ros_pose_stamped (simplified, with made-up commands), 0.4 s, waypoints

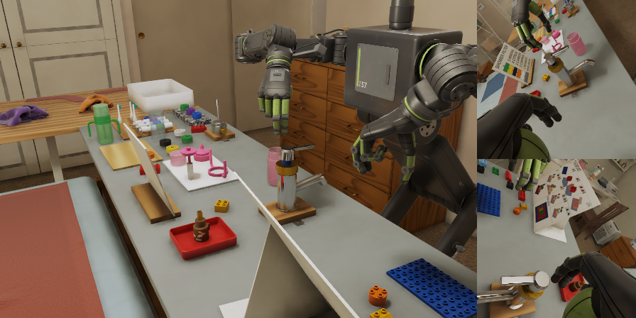R 450 71 223, 1 0 -100, 59 81 1, 55, tips 14 12 124, 23 81 125, 6 82 126, -10 40 62, -22 40 56. L 414 387 210, 0 0 -100, -32 95 0, 63, tips 15 -8 124, 24 -85 126, 6 -86 126, -10 -40 66, -21 -39 59. Base. Camera 975 949 546, -39 -84 -37, -90 43 -4
right_pose: {position: {x: 0.4495, y: 0.0711, z: 0.2234}, orientation: {x: 0.310, y: 0.951, z: 0.002, w: 0.003}}
right_gripper: {position: 0.0547}
right_thumb: {thumb_x: 0.0144, thumb_y: 0.0117, thumb_z: 0.1244}
right_index: {index_x: 0.0233, index_y: 0.0809, index_z: 0.1250}
right_middle: {middle_x: 0.0064, middle_y: 0.0819, middle_z: 0.1255}
right_ring: {ring_x: -0.0099, ring_y: 0.0405, ring_z: 0.0620}
right_little: {little_x: -0.0220, little_y: 0.0397, little_z: 0.0558}
left_pose: {position: {x: 0.4143, y: 0.3870, z: 0.2099}, orientation: {x: 0.162, y: -0.987, z: -0.002, w: 0.002}}
left_gripper: {position: 0.0627}
left_thumb: {thumb_x: 0.0154, thumb_y: -0.0078, thumb_z: 0.1243}
left_index: {index_x: 0.0241, index_y: -0.0853, index_z: 0.1258}
left_middle: {middle_x: 0.0058, middle_y: -0.0858, middle_z: 0.1257}
left_ring: {ring_x: -0.0097, ring_y: -0.0401, ring_z: 0.0658}
left_little: {little_x: -0.0210, little_y: -0.0390, little_z: 0.0592}
base: {forward: 0.0000, left: 0.0000, turn_left: 0.000}

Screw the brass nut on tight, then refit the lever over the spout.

right_pose: {position: {x: 0.4187, y: -0.0336, z: 0.2405}, orientation: {x: 0.310, y: 0.951, z: 0.002, w: 0.002}}
right_gripper: {position: 0.0550}
right_thumb: {thumb_x: 0.0145, thumb_y: 0.0111, thumb_z: 0.1244}
right_ring: {ring_x: -0.0099, ring_y: 0.0405, ring_z: 0.0649}
right_little: {little_x: -0.0218, little_y: 0.0396, little_z: 0.0588}
left_pose: {position: {x: 0.4145, y: 0.3860, z: 0.2097}, orientation: {x: 0.162, y: -0.987, z: -0.003, w: 0.002}}
left_gripper: {position: 0.0629}
left_thumb: {thumb_x: 0.0161, thumb_y: -0.0071, thumb_z: 0.1243}
left_index: {index_x: 0.0241, index_y: -0.0851, index_z: 0.1258}
left_middle: {middle_x: 0.0063, middle_y: -0.0864, middle_z: 0.1256}
left_ring: {ring_x: -0.0098, ring_y: -0.0403, ring_z: 0.0654}
left_little: {little_x: -0.0208, little_y: -0.0389, little_z: 0.0593}
base: {forward: 0.0000, left: -0.0001, turn_left: 0.000}
